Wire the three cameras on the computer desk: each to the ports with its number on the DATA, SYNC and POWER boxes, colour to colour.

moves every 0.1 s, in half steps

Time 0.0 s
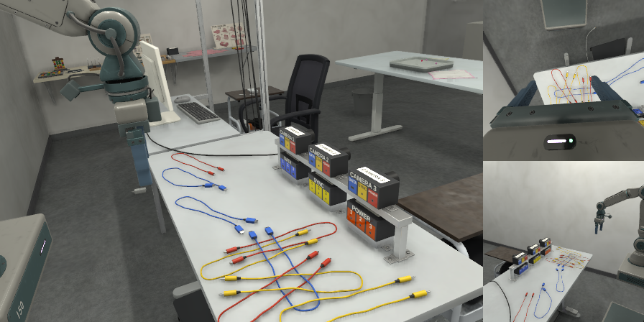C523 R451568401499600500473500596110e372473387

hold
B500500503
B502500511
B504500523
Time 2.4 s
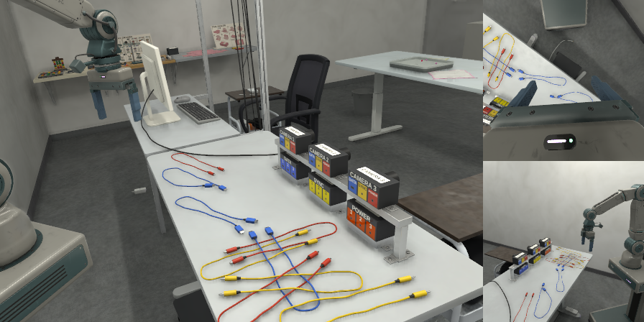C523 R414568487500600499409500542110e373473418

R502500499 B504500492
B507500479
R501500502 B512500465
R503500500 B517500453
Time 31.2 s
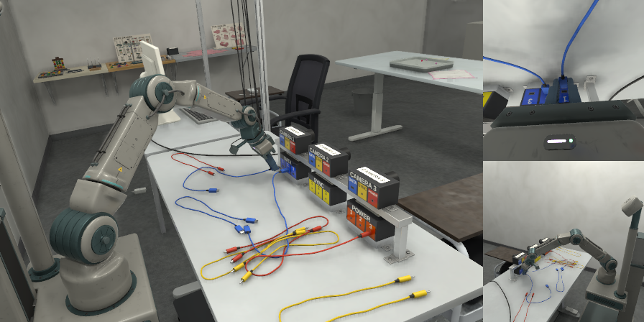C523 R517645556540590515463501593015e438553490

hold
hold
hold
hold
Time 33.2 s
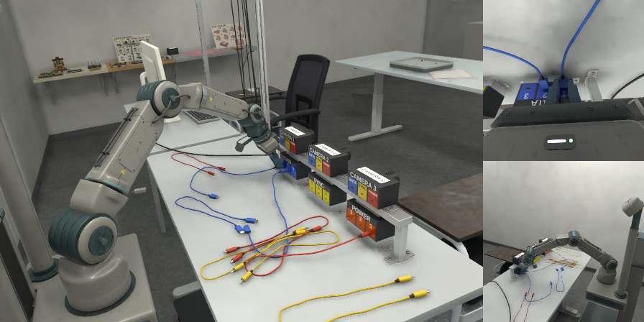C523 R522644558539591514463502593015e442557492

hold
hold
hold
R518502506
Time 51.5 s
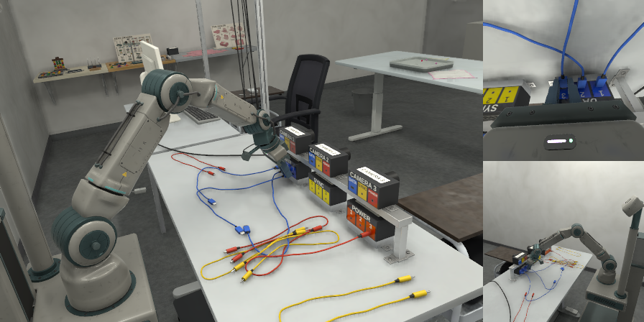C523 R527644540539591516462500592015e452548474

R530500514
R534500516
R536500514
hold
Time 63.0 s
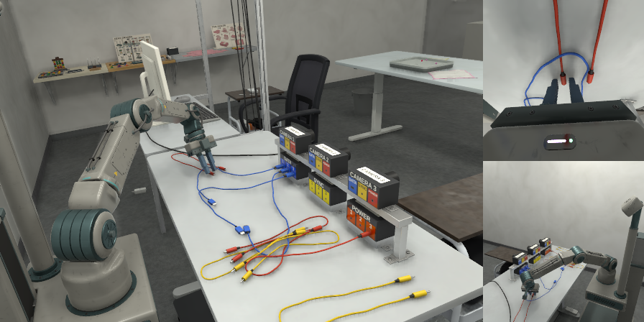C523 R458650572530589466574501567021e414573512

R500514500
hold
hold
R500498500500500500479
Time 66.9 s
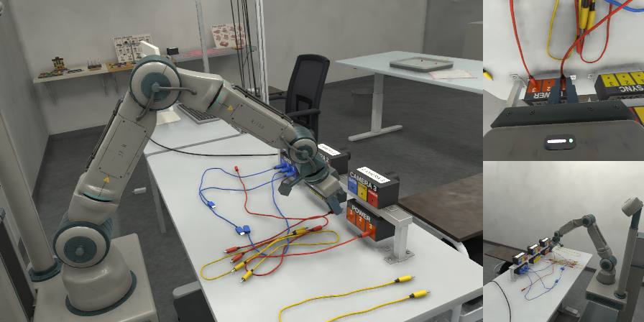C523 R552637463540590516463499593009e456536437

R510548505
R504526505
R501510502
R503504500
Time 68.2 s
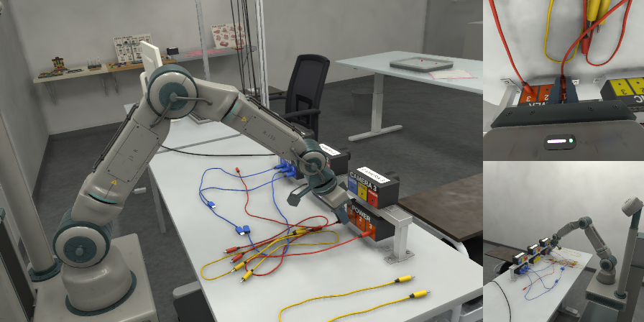C523 R556644465540590516463500593009e462541439

R511500504
R511498504
R515498506
R516498507500500497500
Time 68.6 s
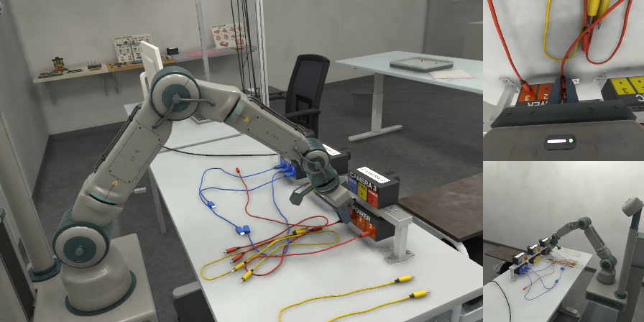C523 R558644465539591516463500593009e463542440

R519498507
R523498509
R526498509
hold
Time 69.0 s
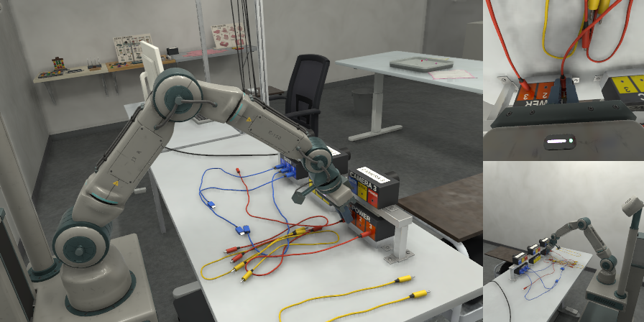C523 R559644466538591516463500593009e464543440

R519498507
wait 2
R514498504
R508498504
R503498500
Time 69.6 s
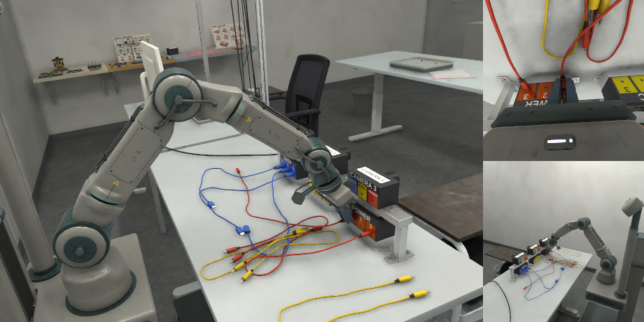C523 R559644466539591516463500593009e464543440

R499498498
R497498500
R497498500
hold
hold
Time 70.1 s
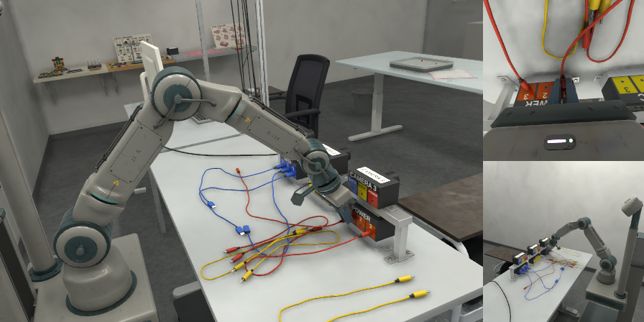C523 R559644466541590516463500593009e463542440

R497498500500500500512
hold
hold
hold
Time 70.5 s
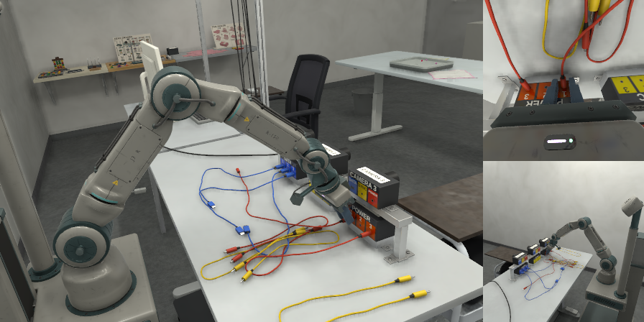C523 R558644466541590516463500593021e463542440

R496488498
R492468496
R479450497
R463444497
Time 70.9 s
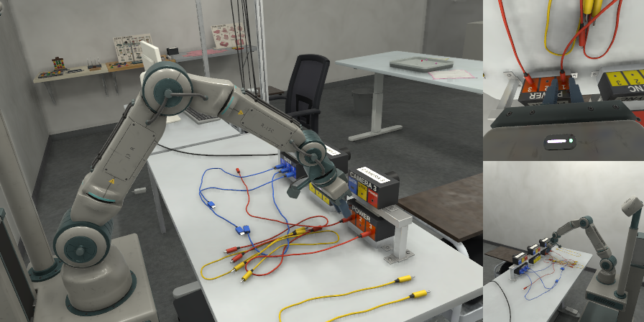C523 R556637465541590516463500593021e459539439

R442456497500496503500
R422478498497488505500
R408504499498484507500
R398526503498486507500
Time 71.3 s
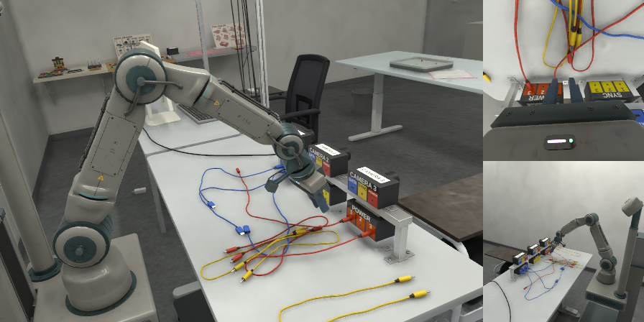C523 R539634465537591518456500590021e448531436

R411540500
R439544502
R469538500
R487526500
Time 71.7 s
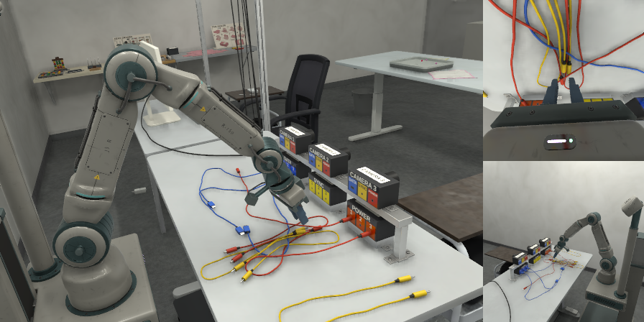C523 R528642465535592518454500589021e444529435

R497514500
R501508502
hold
hold
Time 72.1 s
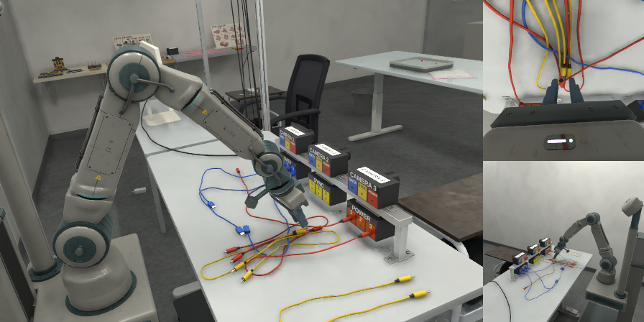C523 R528644465535592518454500589021e445530436

hold
hold
R493508498493504514500
R486516496486508527497
R483514496482510534500
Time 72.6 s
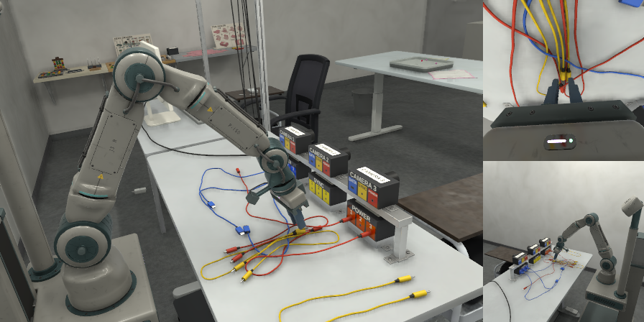C523 R526646465524596512458500591018e447531439

R482508494483510535500
R481504496484510537500
R483506499487510534500
R490510498491506521500
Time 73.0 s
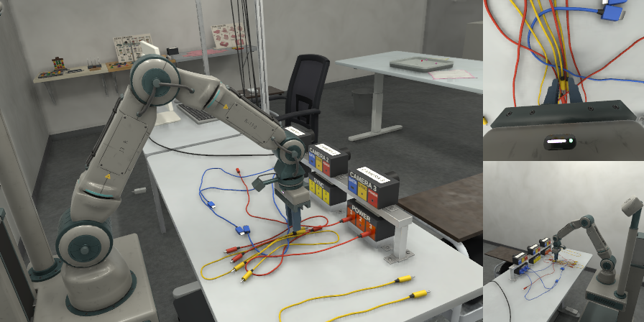C523 R522647464501600501464500593018e452535445

R496514498496502508497
R499518498498500501497
R500518500
R500518500
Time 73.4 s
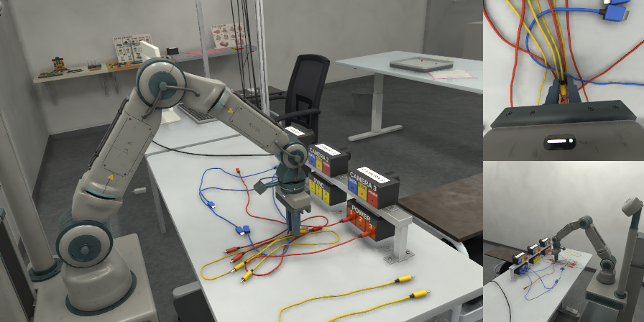C523 R522650464499600499464500593015e455537446

R501514502
R510508505
R518504509
R523504509
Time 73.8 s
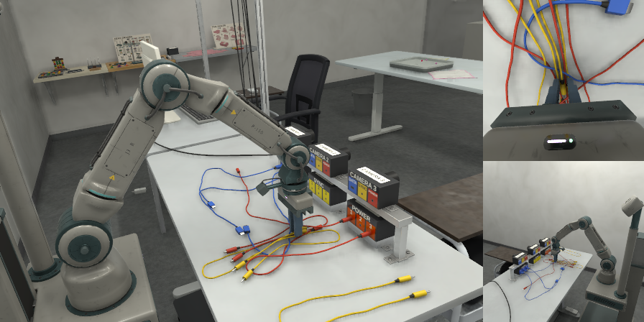C523 R524651465499600499464500593015e457539447

R523504509
R525504511
R523504509
R515504506
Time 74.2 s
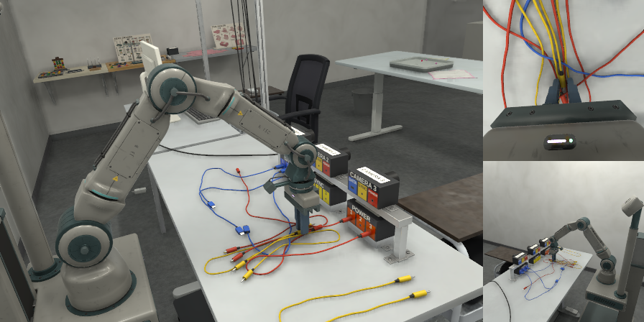C523 R529651466499600499464500593015e460541448

R506504500502500499500
R493504498503500495500
R485502494504500489500
R485500494
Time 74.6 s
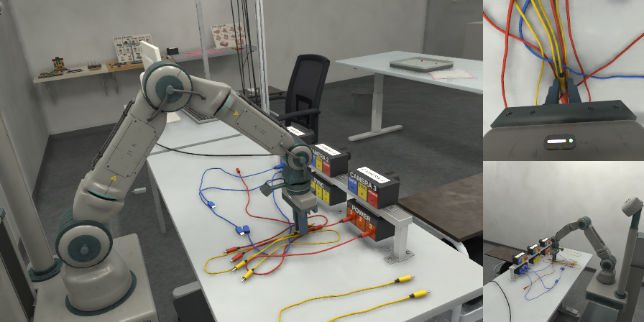C523 R527651466503600501464500593015e458539447

hold
hold
hold
hold
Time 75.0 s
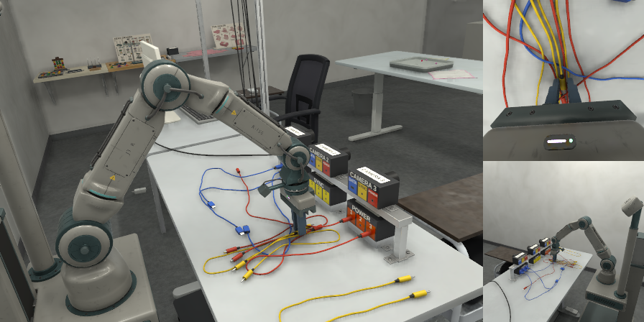C523 R527651466504600502464500593015e457539446

hold
hold
hold
R502502499502498496500
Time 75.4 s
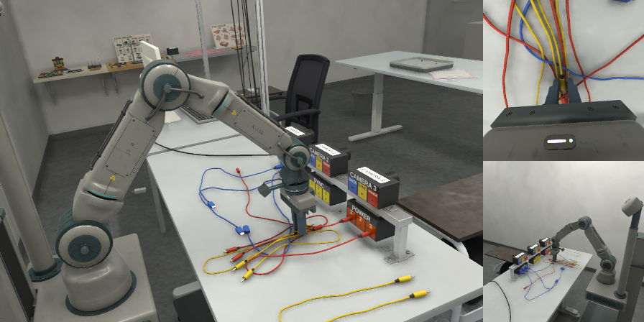C523 R527651466504600501464500593015e457539446

R503502500502496493500
hold
R501504502500498497500
R500504500
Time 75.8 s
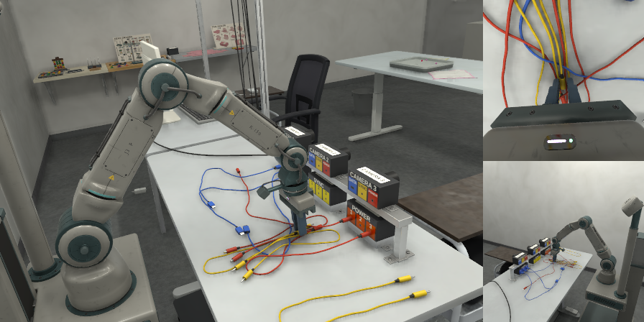C523 R527651466508600503462500592015e456538446

R500504500500500500485
hold
hold
hold
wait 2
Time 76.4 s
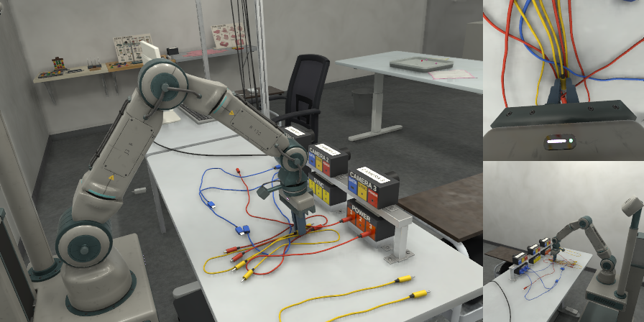C523 R527651466508600503462500593010e456538446

R486490493
R475472489
R475444498
R484426516
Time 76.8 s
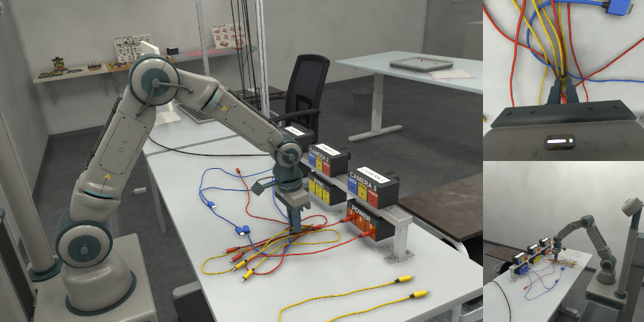C523 R523646465508600503462500593010e451534444

R485418547
R480418575
R476422596502500499500
R477428603503500495500
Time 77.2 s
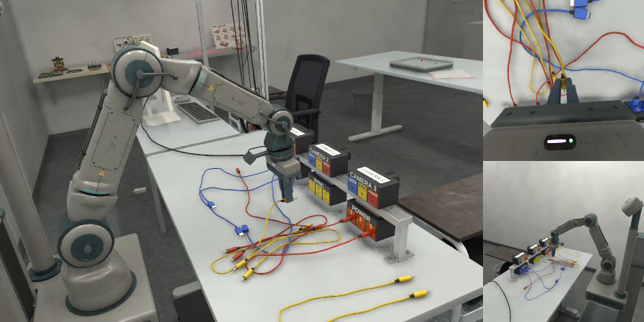C523 R520631476508600502462501593010e443530446

R475434607505500490500
R474438611505500488500
R471446614505500488500
R469454615505500488500
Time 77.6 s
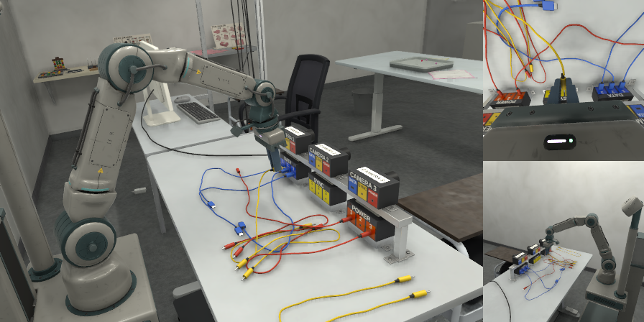C523 R515618498515599505462501593010e436529451

R467470619505500490500
R469484621504500492500
R478504623
R491520620
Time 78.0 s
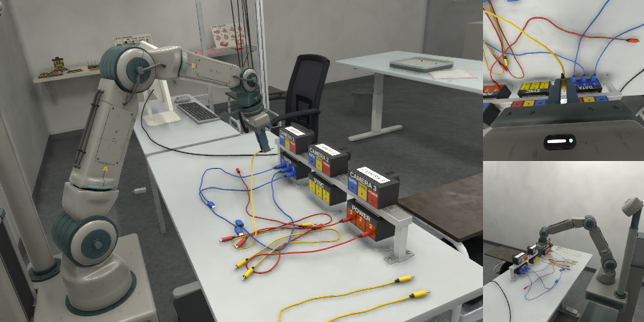C523 R509613526522597508462501593010e436532461

R514536609
R529540590502500499500
R544534562
R548522535
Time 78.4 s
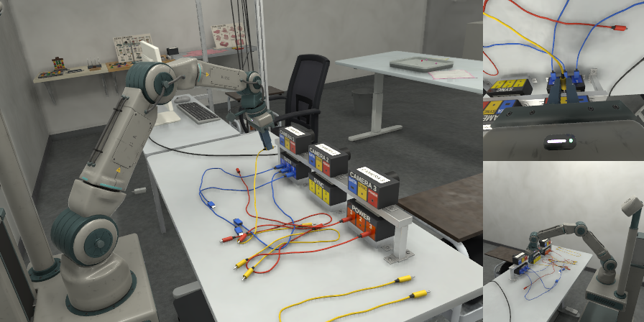C523 R512619543522597508463501593010e444544475

R540510516
R525502508
R511498504
R507498502
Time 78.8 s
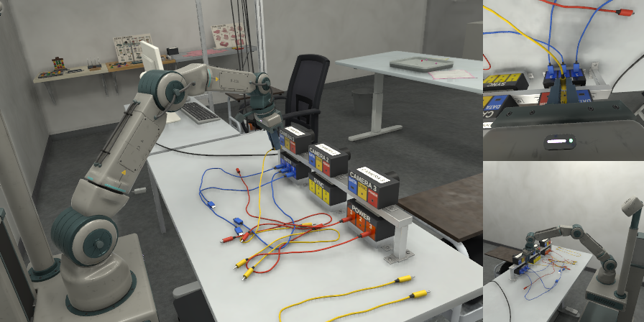C523 R520621547522597508463501593010e448548478

hold
hold
hold
R504500502502500499500
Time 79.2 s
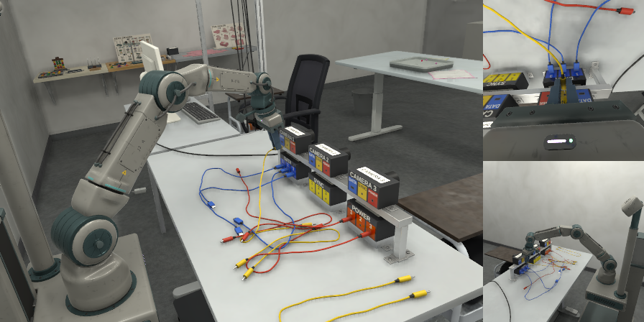C523 R520621547522597508463501593010e448549478

R508500504500502497500
R511500504
R510498505
R511500504
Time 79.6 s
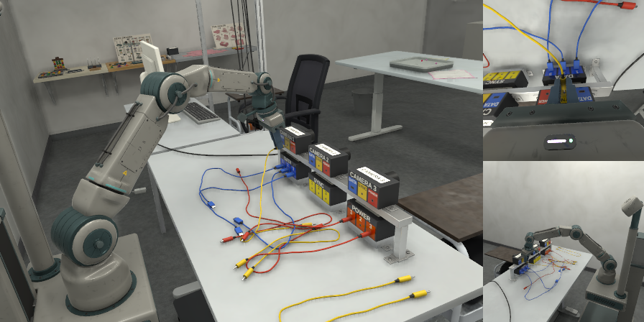C523 R522621548523597508463501593010e449550479

R511500504
R512500505
R516500507502500499500
R521500509
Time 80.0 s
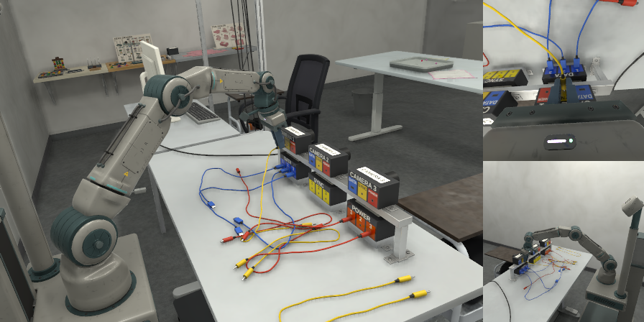C523 R524621548523597507464501593010e451552480

R521500509
R525502511
R529502510
R529502510
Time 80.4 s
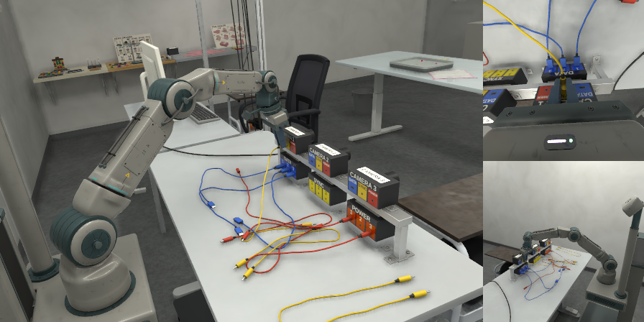C523 R525621549522597507464502593010e453555481

hold
hold
R515502506
R510502502
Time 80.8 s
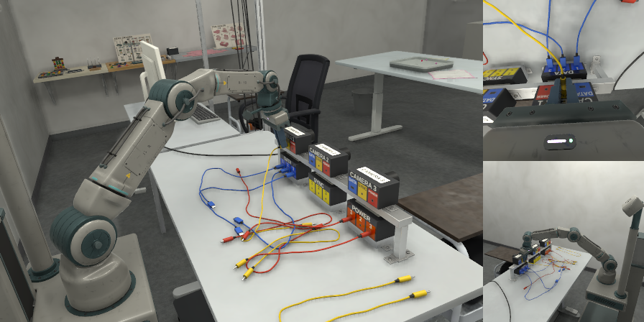C523 R525621549521598507463501593010e453555481

R504502502
R499500498
hold
R499500498
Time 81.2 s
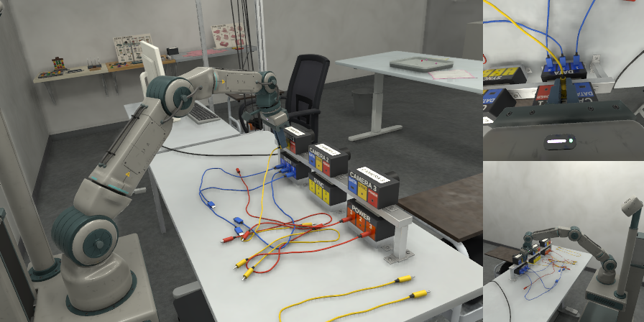C523 R525621549523597508463501593010e452553480

hold
hold
R499500498500500500512
hold
hold
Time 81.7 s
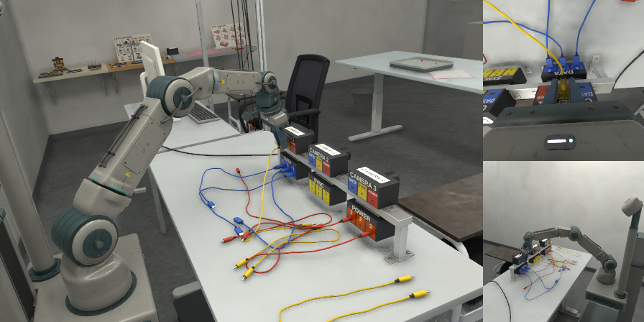C523 R525621549523597508463501593022e452553480

hold
R499488496
R497470490
R498460470
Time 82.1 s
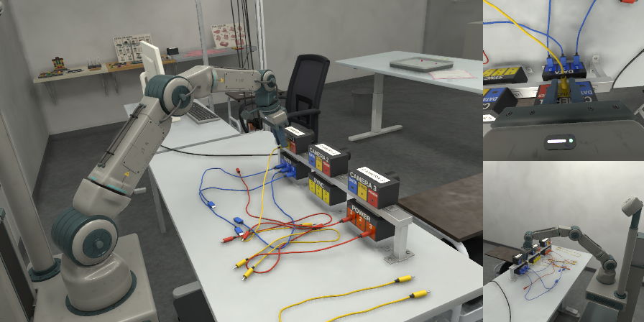C523 R524619548523597508463501593022e451551479

R502470441502502499500
R509490409502508496500
R512510387502518493500
R517524378504526489500
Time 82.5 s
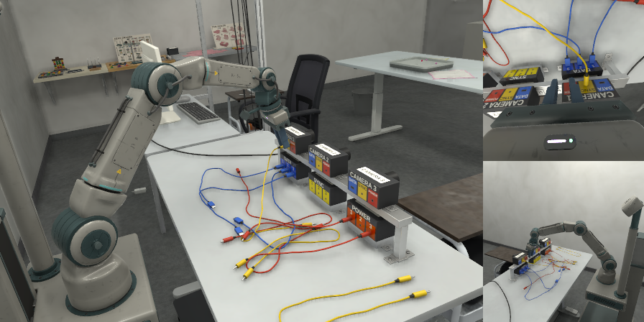C523 R526616532526596508469501595022e446541469

R518532375504532486500
R518532375503534485500
R516536376501532486500
R517538378500530487500
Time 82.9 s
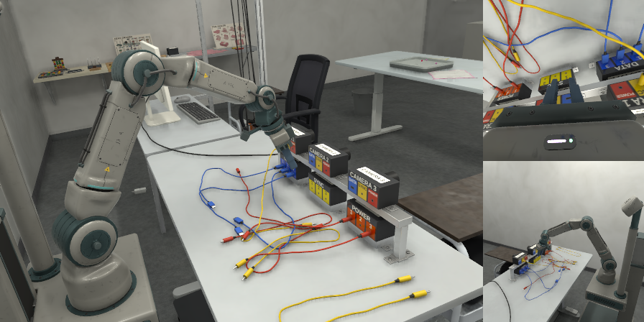C523 R529623506537593503491500600022e439533460

R519542377500528487500
R518548382499522490500
R515556388499512496500
R513560410
